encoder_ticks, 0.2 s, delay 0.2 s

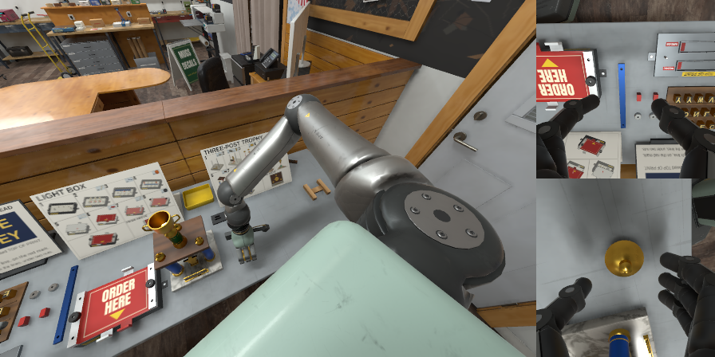R joints 88 30 -127 115 -55 -13 14, 373 -147 78, -7 3 -100, -91 40 7, 72, tips 0 -46 145, 23 44 147, 0 43 147, -23 44 147. L joints 115 65 -127 87 -76 11 1, 513 500 261, 0 0 -100, 33 94 0, 55, tips 0 37 144, 23 -102 129, 0 -36 147, -23 -103 129. Torso joints 910. Base. Camera 117 -48 784, 51 -42 -75, -63 -77 0
3054,2394,604,3360,1426,1903,2204,72,0,-46,145,23,44,147,0,43,147,-23,44,147,3361,2782,600,3038,1178,2178,2058,55,0,37,144,23,-102,129,0,-36,147,-23,-103,129,910,0,0,2048

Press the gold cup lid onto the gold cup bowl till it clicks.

3044,2393,602,3353,1434,1895,2198,71,0,-45,145,23,44,146,0,44,147,-23,44,146,3361,2781,600,3038,1177,2178,2058,56,0,38,145,23,-101,130,0,-36,147,-23,-102,129,910,0,0,2048
